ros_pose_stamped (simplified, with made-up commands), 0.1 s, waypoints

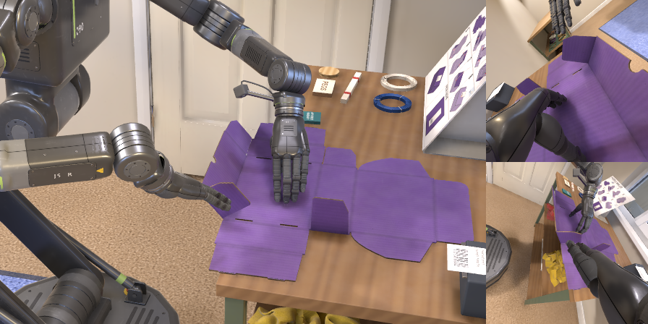R 359 -304 843, -1 -2 -100, 50 87 -2, 30, tips 55 104 75, 27 143 97, 4 153 102, -18 145 98, -39 121 88. L 496 -2 774, 1 -4 -100, -19 98 -4, 96, tips 15 13 123, 21 -106 124, 4 -106 125, -13 -107 122, -28 -104 102. Base. Camera 705 -1428 1662, -17 85 -50, 98 21 2
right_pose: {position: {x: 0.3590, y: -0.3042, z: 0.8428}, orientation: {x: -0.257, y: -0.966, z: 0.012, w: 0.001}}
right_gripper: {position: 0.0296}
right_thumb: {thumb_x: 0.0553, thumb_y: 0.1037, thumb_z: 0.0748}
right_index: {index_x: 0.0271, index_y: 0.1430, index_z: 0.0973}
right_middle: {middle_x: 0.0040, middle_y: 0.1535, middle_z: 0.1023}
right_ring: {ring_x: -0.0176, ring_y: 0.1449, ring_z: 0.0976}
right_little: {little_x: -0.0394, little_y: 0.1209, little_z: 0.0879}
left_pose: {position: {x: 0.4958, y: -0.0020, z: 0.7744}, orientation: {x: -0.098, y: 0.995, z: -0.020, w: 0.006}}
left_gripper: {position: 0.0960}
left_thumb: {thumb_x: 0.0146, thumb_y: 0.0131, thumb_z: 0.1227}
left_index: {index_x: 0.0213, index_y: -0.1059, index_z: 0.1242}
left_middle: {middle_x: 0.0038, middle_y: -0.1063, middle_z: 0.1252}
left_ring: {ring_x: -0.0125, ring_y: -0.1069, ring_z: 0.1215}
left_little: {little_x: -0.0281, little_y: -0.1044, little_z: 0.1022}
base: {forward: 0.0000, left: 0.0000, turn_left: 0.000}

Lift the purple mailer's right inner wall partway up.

right_pose: {position: {x: 0.3276, y: -0.3178, z: 0.8182}, orientation: {x: -0.371, y: -0.928, z: 0.007, w: 0.003}}
right_gripper: {position: 0.0308}
right_thumb: {thumb_x: 0.0556, thumb_y: 0.1038, thumb_z: 0.0746}
right_ring: {ring_x: -0.0175, ring_y: 0.1446, ring_z: 0.0968}
right_little: {little_x: -0.0395, little_y: 0.1225, little_z: 0.0854}
left_pose: {position: {x: 0.4931, y: 0.0027, z: 0.7571}, orientation: {x: -0.097, y: 0.995, z: -0.016, w: 0.000}}
left_gripper: {position: 0.0892}
left_thumb: {thumb_x: 0.0147, thumb_y: -0.0040, thumb_z: 0.1267}
left_index: {index_x: 0.0214, index_y: -0.1057, index_z: 0.1242}
left_middle: {middle_x: 0.0041, middle_y: -0.0923, middle_z: 0.1273}
base: {forward: 0.0004, left: -0.0004, turn_left: 0.000}
